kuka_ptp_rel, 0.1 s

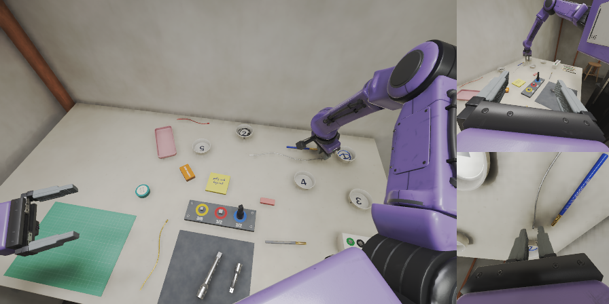R joints 123 38 -8 89 -58 -35 119, 458 -560 40, 1 -35 -94, 100 4 0, 22. L joints 139 67 8 108 43 -81 65, 416 215 264, -2 -100 -9, -99 4 -15, 94. Torso joints 800. Base. Camera 120 -28 709, 57 -23 -79, -37 -93 0

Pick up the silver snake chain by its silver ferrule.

R: PTP_REL {A1 -0.07, A2 0.06, A3 0.05, A4 -0.12, A5 0.06, A6 -0.03, A7 -0.11}
